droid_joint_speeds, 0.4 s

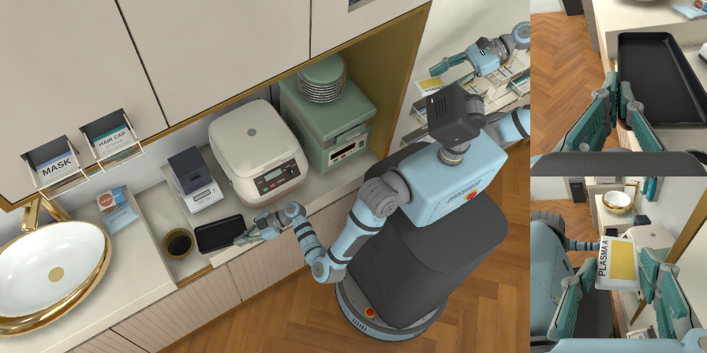R joints 35 142 131 28 56 -74, 207 -106 1326, 23 87 -43, 97 -23 4, 54. L joints -17 37 106 -29 -85 92, 282 571 828, 20 88 -43, 98 -22 -1, 2. Torso joints 329. Camera -365 711 2390, 46 -19 -87, -49 -87 -7

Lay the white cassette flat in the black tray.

[-0.01, -0.02, 0.00, -0.05, 0.02, -0.02, 0.63, 0.02, 0.04, 0.03, 0.04, -0.05, -0.02, 1.00, 0.000]
